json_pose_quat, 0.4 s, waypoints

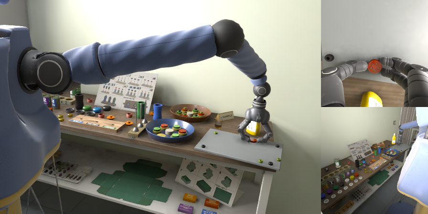R 469 -1014 14, 0 0 -100, 21 98 0, 30, tips 0 -28 158, 15 22 160, -15 26 160. Base. Camera -792 -680 577, 94 10 -32, 12 -99 5
{"arm": {"position": [0.469, -1.014, 0.014], "rotation": [0.000, -0.104, -0.995, -0.002], "gripper": 0.030, "thumb": [0.000, -0.028, 0.158], "index": [0.015, 0.022, 0.160], "middle": [-0.015, 0.026, 0.160]}, "base": [0.000, 0.000, 0.000]}

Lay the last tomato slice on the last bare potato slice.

{"arm": {"position": [0.468, -1.013, 0.037], "rotation": [0.001, -0.106, -0.994, -0.002], "gripper": 0.026, "thumb": [0.000, -0.026, 0.158], "middle": [-0.015, 0.024, 0.160]}}
